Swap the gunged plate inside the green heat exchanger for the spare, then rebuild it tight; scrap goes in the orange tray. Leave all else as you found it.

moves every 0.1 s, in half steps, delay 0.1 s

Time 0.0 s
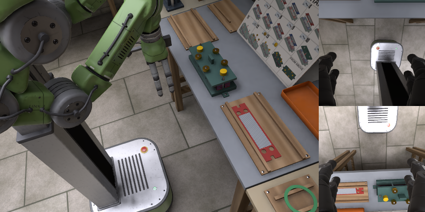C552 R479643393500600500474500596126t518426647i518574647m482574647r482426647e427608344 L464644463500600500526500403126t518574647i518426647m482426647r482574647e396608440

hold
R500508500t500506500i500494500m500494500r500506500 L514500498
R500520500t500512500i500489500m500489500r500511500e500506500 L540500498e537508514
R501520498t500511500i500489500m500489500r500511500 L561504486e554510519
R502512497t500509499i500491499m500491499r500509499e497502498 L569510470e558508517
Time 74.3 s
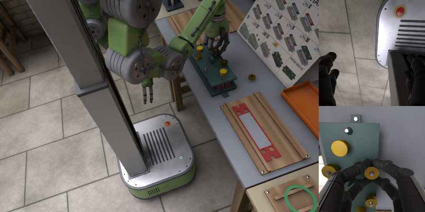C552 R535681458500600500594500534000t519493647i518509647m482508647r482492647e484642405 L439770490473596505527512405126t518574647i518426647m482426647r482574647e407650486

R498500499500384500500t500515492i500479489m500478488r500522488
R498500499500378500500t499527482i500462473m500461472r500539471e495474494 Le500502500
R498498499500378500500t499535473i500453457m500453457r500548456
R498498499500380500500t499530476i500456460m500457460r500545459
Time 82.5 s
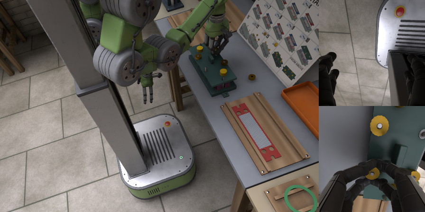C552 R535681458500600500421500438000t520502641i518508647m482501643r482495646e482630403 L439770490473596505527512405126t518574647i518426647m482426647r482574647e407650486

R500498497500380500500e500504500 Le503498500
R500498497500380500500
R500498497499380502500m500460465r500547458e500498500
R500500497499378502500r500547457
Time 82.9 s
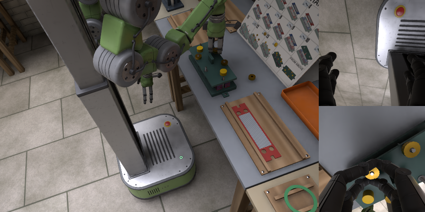C552 R534680458500600500497500400000t520502641i518508647m482501643r482493647e482629403 L439770490473596505527512405126t518574647i518426647m482426647r482574647e408650486

R501500498502378501500e500504500 Le497500500
R501498498502378501500
R501498498500380500500e500500500
R500500500500388500500t498524483i500453458m500461466r500547458 Le503498500
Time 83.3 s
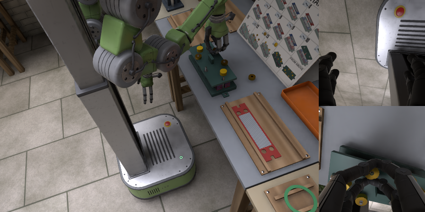C552 R534680458500600500567500426000t520502641i518508647m482501643r482493647e482629403 L439770489473596505527512405126t518574647i518426647m482426647r482574647e407650486

R500500500500428500500t499516490i500462471m500470478r500538471
Rt499498500i500485490m500493495r500514490
Rt499485506i500504499m500511503r500495499
R500498500500500500500t499484506i500506499m500514504r500492500
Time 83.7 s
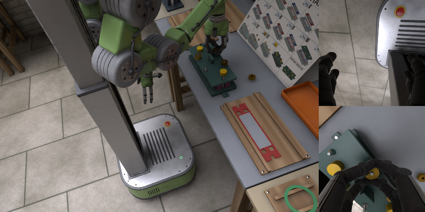C552 R535680458500600500595500470000t520502641i518509648m482500643r482494646e482628403 L439770489473596505527512405126t518574647i518426647m482426647r482574647e408650486

Rt499485505i500508501m500514504
Rt499491502i500506501m500511503r500494501
Rt499498500i500502500m500505501
Rm500501500r500499500
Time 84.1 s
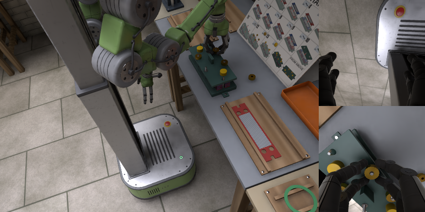C552 R535680458500600500596500470014t519485647i518514647m482514647r482486646e482628403 L439770489473596505527512405126t518574647i518426647m482426647r482574647e408650486

Rm500499500
Rt500501500
Rm500499500
hold
R498500499500508500500
R498494499500548500500
R500488497500592500500
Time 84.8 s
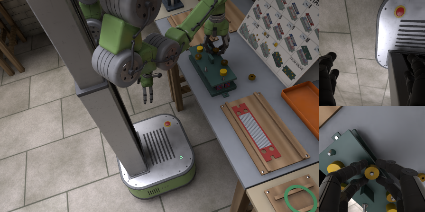C552 R534680458500600500594500465013t518485647i518515646m482515647r482485646e482628403 L439770490473596505527512405126t518574647i518426647m482426647r482574647e408650486

R500490497500616500500
R500496500500620500500
R500500500500620500500
R498500499500620500500
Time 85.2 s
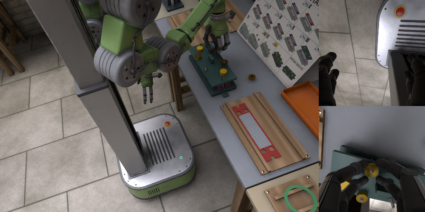C552 R535678458500600500548500412013t518485647i518515646m482515647r482485646e483631403 L439770489473596505527512405126t518574647i518426647m482426647r482574647e408650486

R498500499500620500500
R500500500500620500500
R498502499500620500500
R500498500498620499500
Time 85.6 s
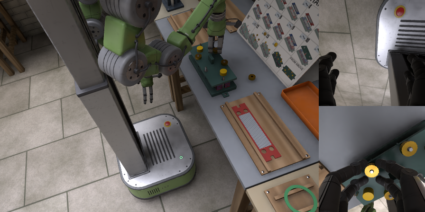C552 R534679458499600500464500407013t518485647i518515646m482515647r482485646e483635404 L439770489473596505527512405126t518574647i518426647m482426647r482574647e408650486

R498500499498620499500e503510502
R500500500500620500500e502504501
R498500499500620500500e500500500
R498500499500620500500e500500500
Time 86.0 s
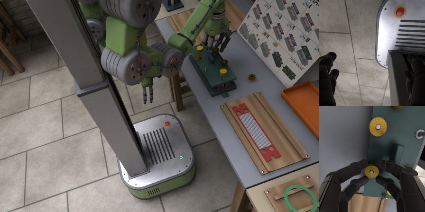C552 R535679458500600500406500467012t518485647i518514646m482515647r482485646e484638405 L439770490473596505527512405126t518574647i518426647m482426647r482574647e408650486

R498500499500620500500e500500500
R498500499500620500500e500500500
R501498498500620500500e500498500
R501498498500620500500e500500500
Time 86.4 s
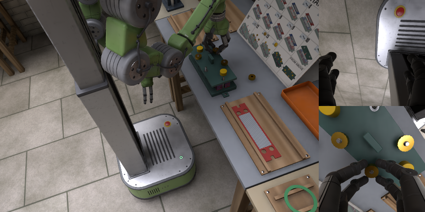C552 R534679458500600500414500551013t518485647i518514646m482515647r482485646e484638405 L439770489473596505527512405126t518574647i518426647m482426647r482574647e407650486

R500500500500620500500e500500500
R498500499500620500500e500500500
R498500499500622500500e500500500
R498500499498622499500e500502500
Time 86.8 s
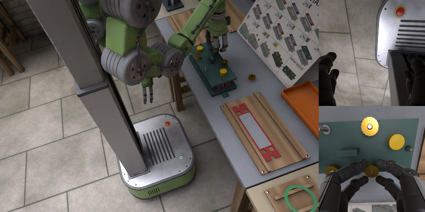C552 R534679458499600500483500599013t518485647i518514646m482515647r482485646e484638405 L439770489473596505527512405126t518574647i518426647m482426647r482574647e407650486

R500502500498620499500e498502499
R500506500501620498500t500503500i500498500m500497500r500503500
R501508498501620498500t500505500i500496500m500495500r500505500e500512500
R501508498500612500500t500505500m500494500e500508500
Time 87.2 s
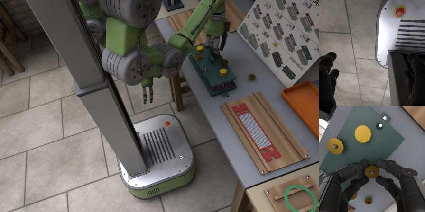C552 R534679458500600500565500576012t518486647i518514646m482514647r482486646e484639405 L439770489473596505527512405126t518574647i518426647m482426647r482574647e407650486

R500504497500572500500t500505500i500496500m500494500r500505500
R498502499500520500500t501500500i500496500m500494500r500505500
R498498499500456500500t500499500i500496501m500495500r500504501
R498498499500408500500i500495500r500504500
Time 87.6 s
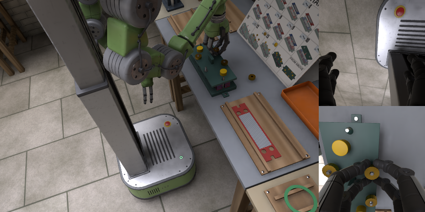C552 R535680458499600500594501534003t518491647i518510646m482508647r482492647e484640405 L439770490473596505527512405126t518574647i518426647m482426647r482574647e407650486

R498500499500384500500t500502499i500499499m500497499r500502499
R500500500502380501500t500516493i500479489m500478488r500521488
R498500499502380501500t500528483i500463473m500461471r500538472
R498498499500380500500t500533476i500454460m500453457r500547458e495474494 Le500502500
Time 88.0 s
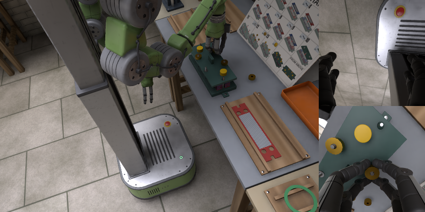C552 R535680458500600500546500589000t519493646i518507646m482505647r482493647e483637404 L439770489473596505527512405126t518574647i518426647m482426647r482574647e407650486

R498498499500380500500i500456461m500457460r500544460
R498496499500380500500t499527479r500545460
R498496499500380500500t499527480
R498498499500378500500i500456461
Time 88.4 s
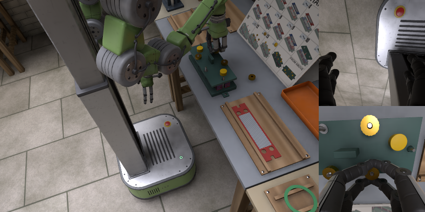C552 R535681458500600500462500593000t520499642i518506645m482502645r482495646e483633403 L439770490473596505527512405126t518574647i518426647m482426647r482574647e407650486

R498496499500378500500
R500498497500380500500e498492499
R498498499500380500500
R500498497500380500500r500546459e500502500
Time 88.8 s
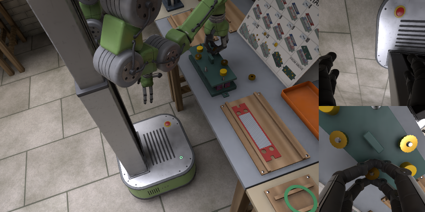C552 R535680458500600500405500530000t520499642i518507646m482501645r482494646e482630403 L439770490473596505527512405126t518574647i518426647m482426647r482574647e407650486

R500498497500380500500t499524482e502506501 Le506496499
R500498497500380500500
R500498497500380500500e500498500
R500498497500380500500i500454459e502502501
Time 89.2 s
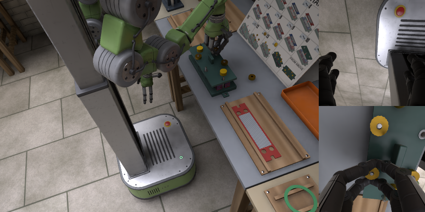C552 R534680458500600500422500438000t520502641i518507646m482500644r482494646e482629403 L439770490473596505527512405126t518574647i518426647m482426647r482574647e408650486

R500498497500380500500r500547458e502502501
R500498497500380500500e502500501
R501498498500380500500e502500501
R500498500500380500500m500458462r500548457e502500501
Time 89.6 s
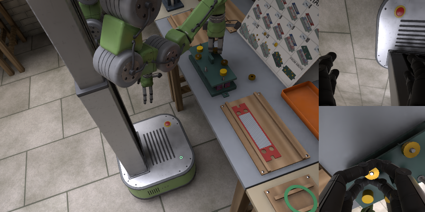C552 R534680458500600500496500400000t520502640i518508647m482500644r482493647e482630403 L439770490473596505527512405126t518574647i518426647m482426647r482574647e407650486

R500498500500378500500e500500500
R500498500500378500500
R500498500500378500500e500494500
R498500499499388502500t499522484m500459463e500498500
